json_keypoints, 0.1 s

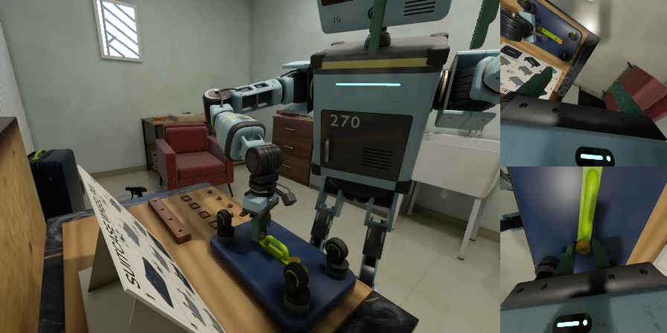R 458 -149 75, 0 0 -100, 100 2 0, 31. L 485 117 513, 0 0 -100, 0 100 0, 110. Base. Camera 927 124 439, -79 -53 -31, -56 83 3
{"right": {"points": [458.2, -148.1, 194.6, 432.9, -149.1, 74.6, 483.8, -147.9, 74.7]}, "left": {"points": [484.5, 117.0, 632.7, 484.5, 181.8, 512.5, 484.8, 51.8, 512.8]}, "base": [0.0, 0.0, 0.000]}

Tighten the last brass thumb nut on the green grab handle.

{"right": {"points": [458.0, -148.1, 194.4, 435.7, -160.1, 74.4, 480.9, -136.7, 74.5]}, "left": {"points": [484.3, 117.1, 632.7, 484.3, 181.9, 512.5, 484.6, 51.9, 512.8]}}
